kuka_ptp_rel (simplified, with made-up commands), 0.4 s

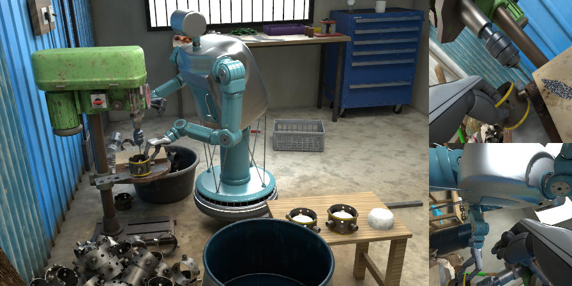R joints -30 41 24 118 -39 77 39, 313 -247 207, 47 72 -51, -30 67 68, 0, tips 14 53 120, 22 46 124, 5 46 125. L joints 23 1 -64 96 -62 -70 74, 477 -46 66, 46 0 -89, -89 -2 -46, 0, tips 15 -40 124, 21 -53 125, 4 -54 125. Torso joints 46. Base. Camera 1140 1700 897, -47 -79 -38, -85 52 -4

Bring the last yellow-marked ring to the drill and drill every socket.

L: PTP_REL {A1 -0.56, A2 -1.46, A3 -0.82, A4 -2.56, A5 -1.79, A6 0.82, A7 3.38}
L: SET_thumb({thumb_x 0.1, thumb_y 3.2, thumb_z 1.1})
L: SET_index({index_x 0.0, index_y -2.8, index_z 0.9})
